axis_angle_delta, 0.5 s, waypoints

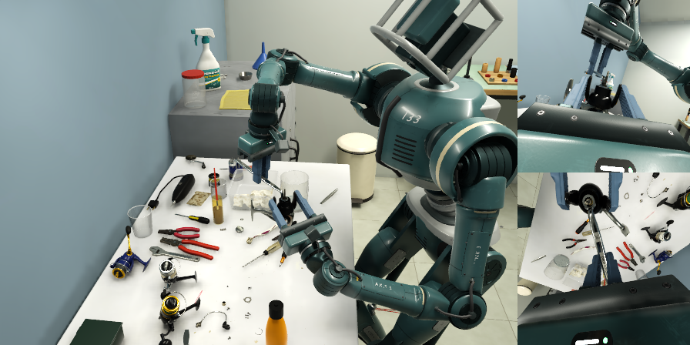R 466 -5 1039, 4 -11 -99, 88 47 -2, 12. L 426 71 1008, 22 -87 43, -97 -20 9, 56. Base. Camera 691 967 1609, -19 -85 -49, -97 23 -2

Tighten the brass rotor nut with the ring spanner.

right position: 3.5 5.3 0.0; rotation: 0.00 -0.04 1.00 47.8; gripper: 0.0
left position: -0.1 0.0 0.0; rotation: -0.68 -0.69 -0.25 0.1; gripper: 4.6
base: 0.0 0.0 0.0
